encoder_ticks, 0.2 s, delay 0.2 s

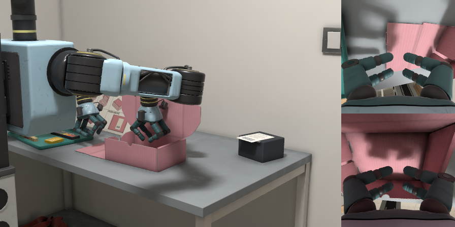R joints 79 25 -88 95 -103 83 -26, 478 -35 73, 8 6 -99, 11 -99 -5, 17, tips 19 -17 109, 19 17 109, -19 17 109, -19 -17 109. L joints 44 60 -50 99 -94 82 -49, 461 259 40, -3 -33 -94, 20 -93 31, 17, tips 19 17 109, 19 -16 109, -19 -17 109, -19 17 109. Torso joints 647. Base. Camera -595 -1122 485, 72 67 -20, 68 -73 0
2950,2329,1045,3124,874,2994,1750,17,19,-17,109,19,17,109,-19,17,109,-19,-17,109,2546,2734,1474,3174,979,2986,1494,17,19,17,109,19,-16,109,-19,-17,109,-19,17,109,647,0,0,2048

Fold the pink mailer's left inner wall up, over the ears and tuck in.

2950,2329,1045,3123,874,2994,1750,18,19,-17,109,19,18,109,-19,18,109,-19,-17,109,2530,2744,1452,3204,910,2947,1456,17,19,17,109,19,-16,109,-19,-17,109,-19,17,109,647,0,0,2048
